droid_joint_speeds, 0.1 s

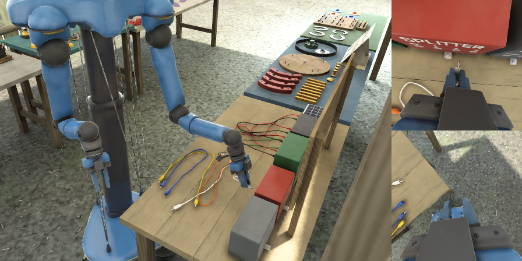R joints -8 -18 136 -4 -94 7, 390 -183 143, 40 0 -91, 0 -100 0, 30. L joints 15 16 87 -4 -80 10, 593 372 76, 35 17 -92, 43 -91 -1, 12. Torso joints 773. Base. Camera 1382 -375 1079, -70 43 -57, 50 86 4

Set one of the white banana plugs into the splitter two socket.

[0.00, -0.01, 0.01, 0.00, 0.00, 0.00, 0.68, 0.00, 0.12, -0.29, -0.08, 0.15, 0.22, 1.00, 0.000, 0.000, 0.000, 0.00]
